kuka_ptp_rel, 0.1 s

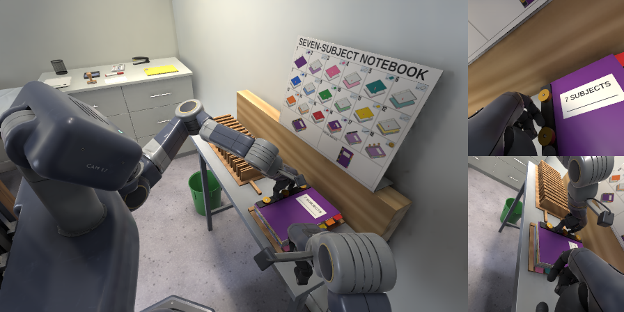R joints 53 84 -44 113 104 -98 0, 369 -147 115, 0 0 -100, 46 89 0, 19, tips 17 24 106, 17 70 108, 6 44 74, -10 41 66, -21 39 60. L joints 25 106 -85 96 70 -91 87, 523 75 44, 0 -1 -100, -96 -27 0, 18, tips 17 -24 106, 17 -70 108, 6 -44 74, -10 -40 66, -21 -39 59. Torso joints 341. Base. Camera 133 -320 594, 37 71 -60, 88 -47 -1

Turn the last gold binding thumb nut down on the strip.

R: PTP_REL {A1 -0.04, A2 0.10, A3 0.04, A4 -0.01, A5 0.05, A6 -0.01, A7 0.09}
R: GRIP(18.4)
L: PTP_REL {A1 -1.65, A2 1.19, A3 -1.57, A4 -1.33, A5 1.41, A6 -1.54, A7 3.96}
L: GRIP(17.9)
